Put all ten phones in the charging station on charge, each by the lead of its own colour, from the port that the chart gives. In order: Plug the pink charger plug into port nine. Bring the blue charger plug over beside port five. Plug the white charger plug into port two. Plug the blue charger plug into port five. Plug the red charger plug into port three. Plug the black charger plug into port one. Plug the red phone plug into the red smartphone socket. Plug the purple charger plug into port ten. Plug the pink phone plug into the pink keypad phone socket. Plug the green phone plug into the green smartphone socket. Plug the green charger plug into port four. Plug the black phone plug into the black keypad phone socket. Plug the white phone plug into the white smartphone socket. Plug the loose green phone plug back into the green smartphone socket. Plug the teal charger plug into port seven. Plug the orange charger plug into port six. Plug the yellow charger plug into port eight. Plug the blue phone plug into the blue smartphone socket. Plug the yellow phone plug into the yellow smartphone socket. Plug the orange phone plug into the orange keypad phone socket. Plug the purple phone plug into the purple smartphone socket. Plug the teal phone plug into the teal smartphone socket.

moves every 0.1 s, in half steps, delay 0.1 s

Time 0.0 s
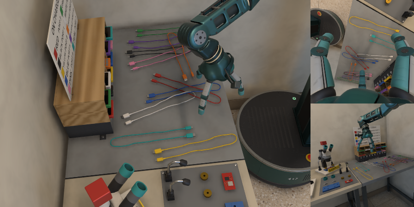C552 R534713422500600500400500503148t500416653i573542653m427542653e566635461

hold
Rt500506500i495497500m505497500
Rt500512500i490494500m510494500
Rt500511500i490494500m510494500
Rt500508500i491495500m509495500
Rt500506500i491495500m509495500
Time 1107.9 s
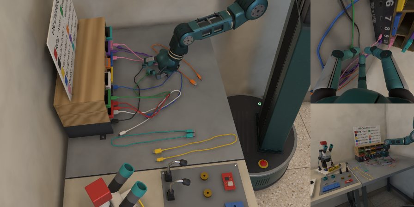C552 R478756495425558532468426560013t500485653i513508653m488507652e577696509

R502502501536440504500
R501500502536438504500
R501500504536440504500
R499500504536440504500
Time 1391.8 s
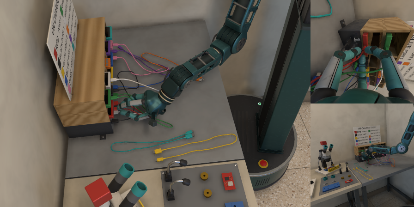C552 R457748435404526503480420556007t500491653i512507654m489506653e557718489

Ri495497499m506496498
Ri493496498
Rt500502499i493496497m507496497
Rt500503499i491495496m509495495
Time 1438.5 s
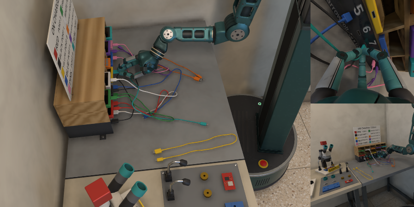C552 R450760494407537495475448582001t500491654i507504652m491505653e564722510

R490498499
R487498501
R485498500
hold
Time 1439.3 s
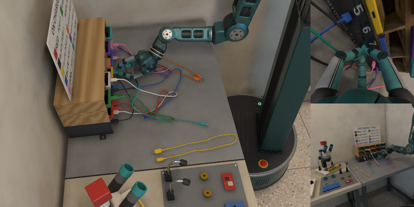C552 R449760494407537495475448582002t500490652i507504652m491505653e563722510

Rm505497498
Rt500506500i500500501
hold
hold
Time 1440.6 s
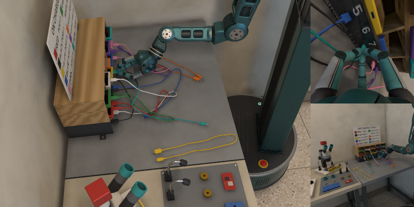C552 R449759494407537495475448582002t500491652i507504651m491505653e563722510

R482500499t500502501i498499501
Rt500503501i496498500
R482496497i497498500
R486498498t500504499i498499500
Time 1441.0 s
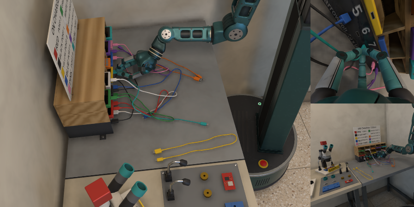C552 R448760494407537495475448582001t500491654i506503652m490506653e562722510

R485496500t500504498i500500501
hold
hold
hold
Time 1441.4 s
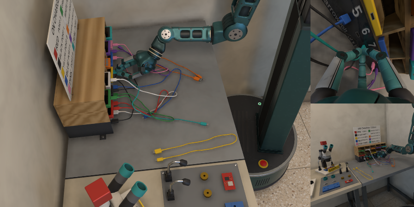C552 R448759494407537495475448582001t500491653i506503653m490506653e562722510

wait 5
R485496500
hold
hold
R484498500
hold
hold
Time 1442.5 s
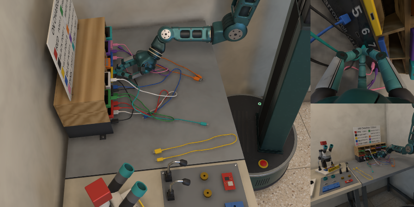C552 R448759494407537495475448582001t500491653i506503653m490506653e562722510

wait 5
R489498501t500499499i503502500m502499500
R493500502t500493499i509505500m496502500
R498502501t500486498i515509499m490506499
R502502501t500484498i514508499m488507499
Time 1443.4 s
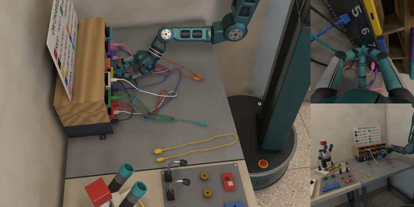C552 R447759494407537495475448582008t500488652i511506652m489506652e562722510

R506502500t500487499i507504500m492505500
R508500500t500492500i501501501m498501501
R514500502
R522498502t500499501
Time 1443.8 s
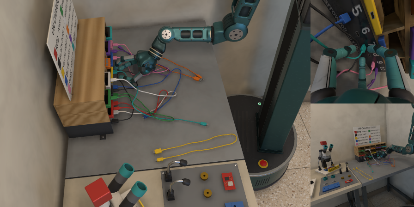C552 R449759494407536495475448582033t500472651i520512652m480512653e564722510

R532494503t500502501
R536488504t500503501
R526490503t500504501
Rt500504501
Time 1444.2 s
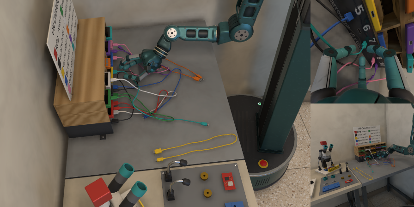C552 R455758495407537495475448582030t500474652i519511653m481511653e571723510

hold
Rt500502500
hold
hold
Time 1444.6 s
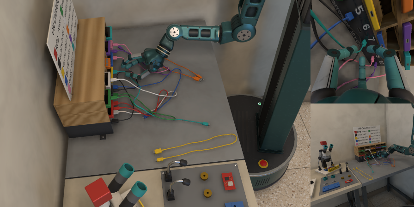C552 R456758495407537495475448582028t500477653i519511653m481511653e571723510

hold
hold
hold
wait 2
R519478505t500496500i504502500m496502500
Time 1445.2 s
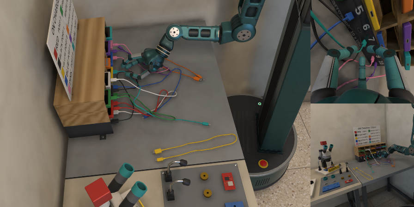C552 R456758495407536495475448582028t500478653i519511653m481511653e571723510

R538458513499502498500t500490500i509505500m491505500
R551446533491514493500t500485500i513507500m487508500
R554448553483530487500t500483500i515509500m485509500
R549456568475542478500t500483500i516509500m484509500
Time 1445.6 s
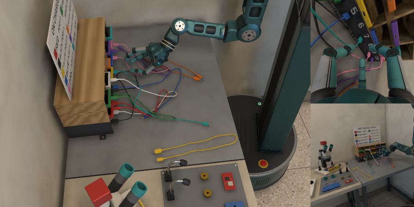C552 R464749500408540500479452585051t500465653i529517653m471517653e580724510

R540466574470548473500t500483500i516509500m484509500
R527478574471550471500t500483500i516509500m484509500
R517486573469550469500t500484499i515509499m485509499
R508494573469550469500
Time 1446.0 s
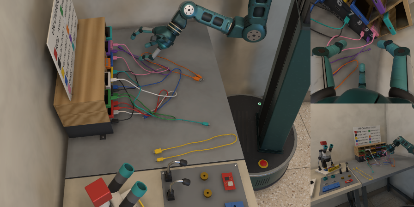C552 R473743518424562521507476597101t500440653i551529653m449529653e579724510

R498500572469550469500i506503500
R489506570470550467500t500498500
R482512565471548463500
R476516562474546459500
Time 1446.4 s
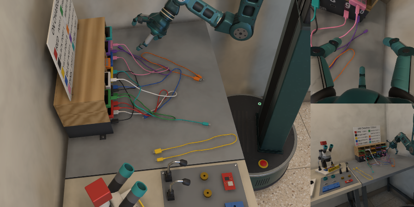C552 R472744531447581527534491594113t500435652i557533653m444532652e563722515

R471520558475544457500
R464524552473538455500
R462526545474532453500
R464524533480522455500
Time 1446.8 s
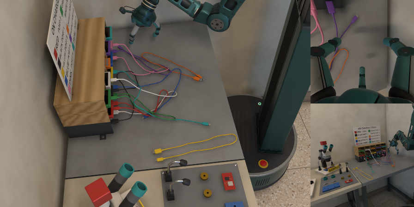C552 R466750544489598518560492580114t500435652i557533653m444532652e541713525

R465524519484514460500
R462528502490508476500
R461532491
R474524490
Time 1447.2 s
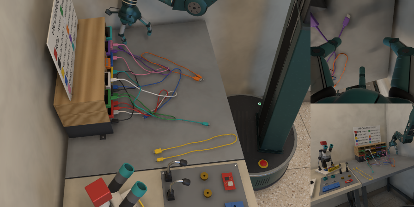C552 R459755545509599510563486576114t500435652i557533653m444532652e526702530

hold
hold
hold
hold
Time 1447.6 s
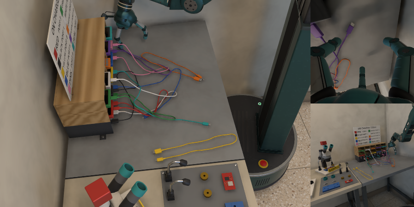C552 R457757545509599511563486576114t500435652i557533653m444532652e525702529

hold
hold
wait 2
R499520502501500498500
R501538504
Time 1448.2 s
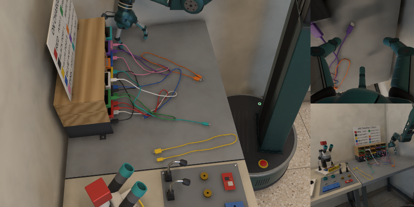C552 R457758545508599511563486576114t500435652i557533653m444532652e525702529

R499536502
R501522502
R513510506
R528504512
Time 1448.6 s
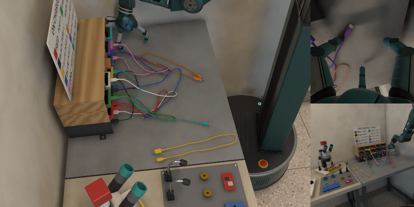C552 R457764545509599511563486576114t500435652i557533653m444532652e525702530

R534502514
R534502514
R531502509
R530500504
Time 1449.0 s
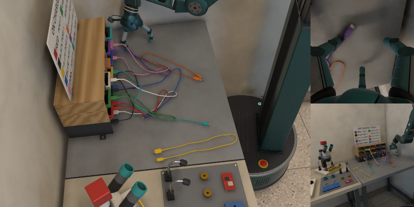C552 R464764548509599511563486576114t500434652i557533653m444532652e531707530

R528500504
R527500506
R528502504
R528502504
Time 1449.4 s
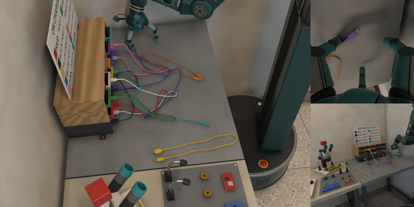C552 R470764549509599511563486576114t500434652i557533653m444532652e536710529

R530502504
R531500502
R533500501t500501501
R533502501
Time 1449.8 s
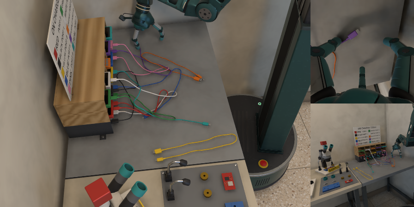C552 R476764550509599511563486576114t500435652i557533653m444532652e542713528

R532502503
R532502503t500501500
R532502503501498498500
R531502502
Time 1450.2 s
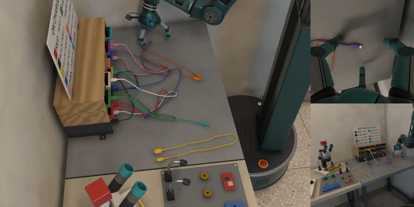C552 R483764550508599511563486576114t500434653i557533653m444532652e547716527

R520502502
hold
hold
Rt500501499
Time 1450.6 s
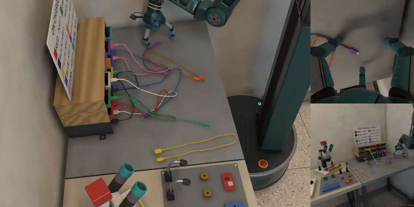C552 R486764550509599510563486577114t500434652i557533653m444532652e549717526

hold
hold
hold
Rt500501501
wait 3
R506502508t500501500
R511502513
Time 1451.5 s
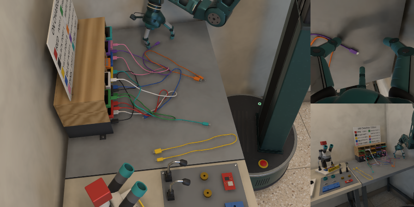C552 R487764551509599511562486577114t500434652i557533653m444532652e549717526

R513502514
R513502512
R513502512
R512502508
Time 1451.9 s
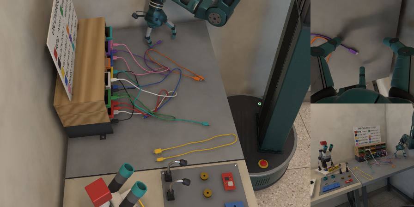C552 R489764553509599510562486577114t500434652i557533653m444532652e551717527

R513500499t500502501
R515500492
R514502487
R513502485
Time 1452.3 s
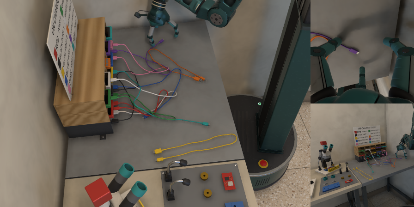C552 R492764553509599511563486577113t500436653i557533653m444532652e553718526

hold
Rt500499500
R497496503
R495488505t500499499
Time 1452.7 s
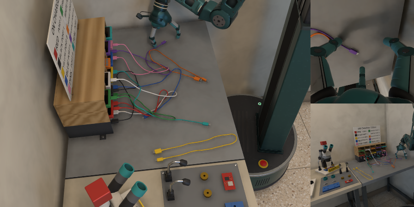C552 R493764551509599511563486577113t500436653i557533653m444532652e554719525

R495470505t500499499
R498456501
R498466499
hold
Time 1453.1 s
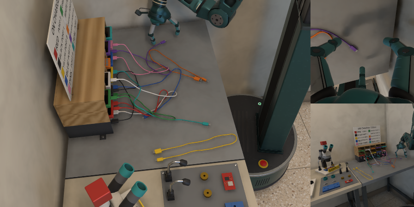C552 R492758552509599511562486577113t500435652i557533653m444532652e552718526

hold
hold
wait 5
Rt500505500i497498499m505497500
Rt500511500i492495499m510494500
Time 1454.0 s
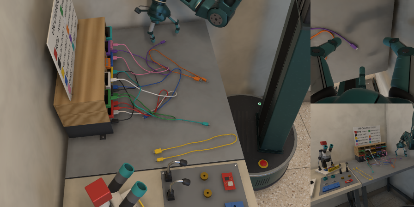C552 R492757552509599511562486577111t500436652i556532653m445532652e551718526

Rt500511500i490494500m511493500
Rt500508500i489494500m511494500
Rt500504500i489494500m511494500
Rt500504500i489494500m511494500
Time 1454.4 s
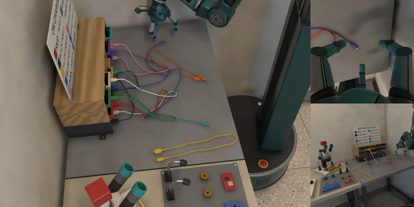C552 R492757552509599511562486577083t500448652i543525652m459524652e552718526

Rt500505500i490494500m510494500
Rt500510500i490494500m510494500
Rt500512500i490494500m510494500
Rt500512500i490494500m510494500
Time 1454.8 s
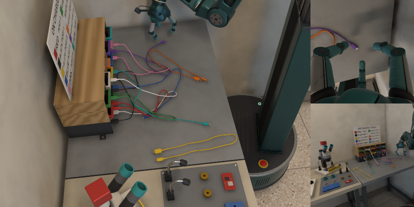C552 R492757552509599511562486577054t500460652i529517652m473516652e552718526

Rt500512500i490494500m510494500
Rt500512500i490494500m510494500
Rt500512500i490494500m510494500
Rt500512500i491495500m504498500
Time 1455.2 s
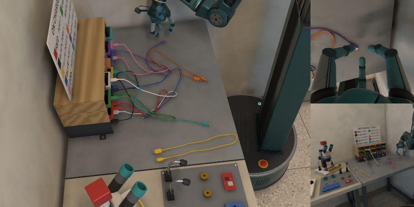C552 R492757552509599511562486577029t500473652i519511653m483510653e552718526

Rt500512500i495497500m504497500
Rt500501500i498499499m502499499
Rt500505498i491495496m511494496
Rt500501500i499500500m501500500
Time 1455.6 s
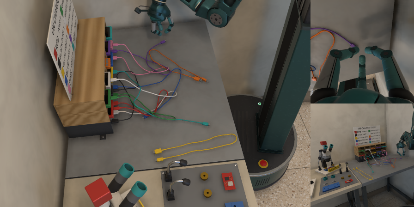C552 R492757552509599511562486577014t500482652i512507651m488507651e552718526

Rt500508498i493496497m506496497
Rt500512495i488493493m511493493
Rt500499500i502501501m498501501
Rt500496503m494504504
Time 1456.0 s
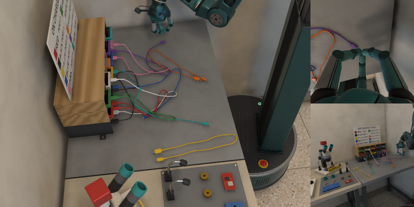C552 R492757552509599511562486577001t500490650i507504649m493504649e552718526

Ri506503503
hold
hold
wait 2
Re502492499
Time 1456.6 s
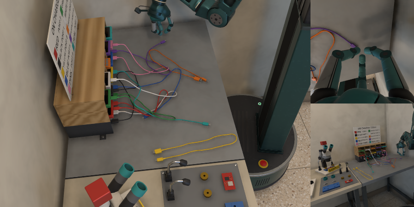C552 R492757552509599511562486577012t500486653i512507652m488507653e552718526

Re505484497
Re505480497
R500502500e505478497
Re507474496
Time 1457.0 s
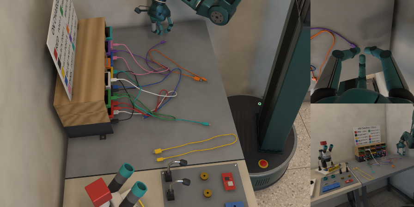C552 R492757552509599511562486577012t500486653i512507652m488507653e552714526

Re507468496
R500502500e507466496
Re507464496
Re505462497
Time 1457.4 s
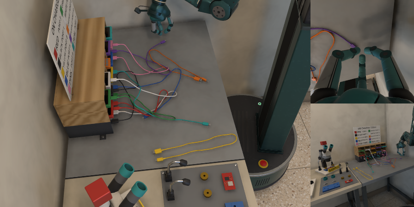C552 R492757552509599511562486577012t500486653i512507652m488507653e553707525

Re505460497
Re505460497
Re502460499
Re502460501
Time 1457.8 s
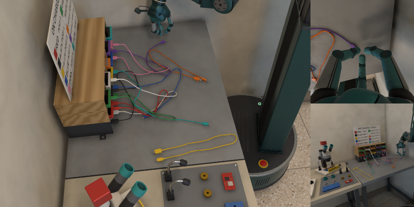C552 R492757552509599511562486577012t500486653i512507652m488507653e554698525

Re500458500
Re499456502
R500498500e498456501
Re497456503
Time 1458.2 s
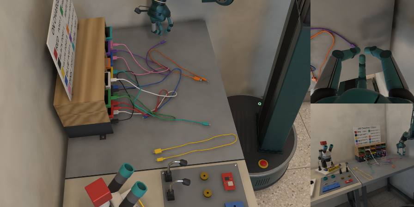C552 R492757552509599511562486577012t500486653i512507652m488507653e554689525

Re495456503
Re495460505
Re495468503
Re495476503
